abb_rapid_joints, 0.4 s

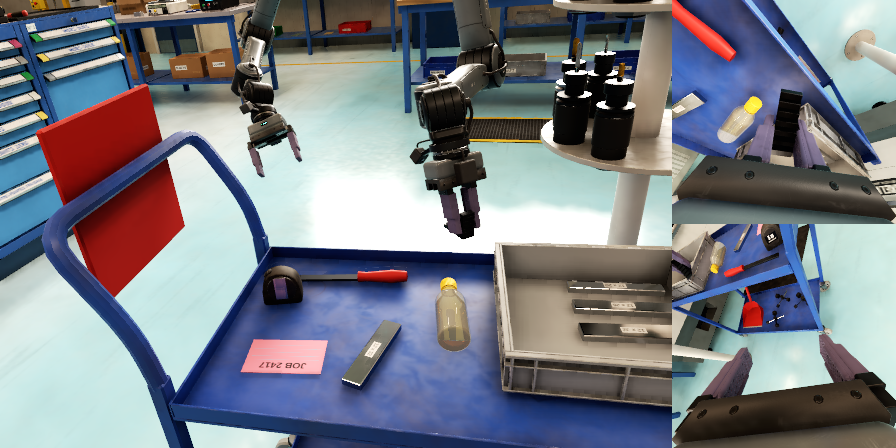R joints -4 39 -40 109 -28 -23 -132, 349 -62 773, 36 65 -68, 67 -68 -30, 94. L joints -7 11 13 100 30 -84 25, 394 486 776, 13 29 -95, -91 42 1, 29. Torso joints 454. Base. Camera 1123 892 1223, -63 -63 -46, -67 74 -10
T_ROB_R: MoveAbsJ [-4.0,39.1,-40.3,109.4,-28.1,-22.9,-131.9], vmax, fine, tool0;
T_ROB_R: g_MoveTo 94.0;
T_ROB_L: MoveAbsJ [-7.0,11.0,12.7,99.8,30.0,-83.8,24.8], vmax, fine, tool0;
T_ROB_L: g_MoveTo 29.0;
Set_torso [454.3];
Set_base [0.0,0.0,0.0];

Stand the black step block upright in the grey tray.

T_ROB_L: MoveAbsJ [-6.8,11.1,12.9,99.7,29.9,-83.8,24.7], vmax, fine, tool0;
T_ROB_L: g_MoveTo 19.2;
Set_base [0.0,0.1,0.0];
